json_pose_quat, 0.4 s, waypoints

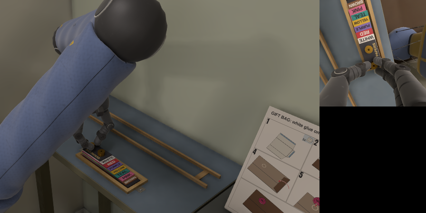R 483 2 55, 1 0 -100, -100 9 -1, 8, tips 0 -16 176, 15 10 178, -15 18 178. Base. Camera 90 -1007 775, 46 74 -48, 86 -51 4
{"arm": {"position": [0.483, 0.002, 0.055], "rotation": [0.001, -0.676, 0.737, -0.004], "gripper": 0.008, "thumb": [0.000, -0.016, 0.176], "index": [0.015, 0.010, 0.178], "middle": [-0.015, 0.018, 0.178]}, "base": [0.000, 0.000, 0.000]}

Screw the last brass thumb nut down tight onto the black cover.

{"arm": {"position": [0.481, 0.000, 0.055], "rotation": [0.000, -0.341, 0.940, -0.003], "gripper": 0.000, "thumb": [0.000, -0.013, 0.175], "index": [0.015, 0.008, 0.177], "middle": [-0.015, 0.014, 0.177]}}
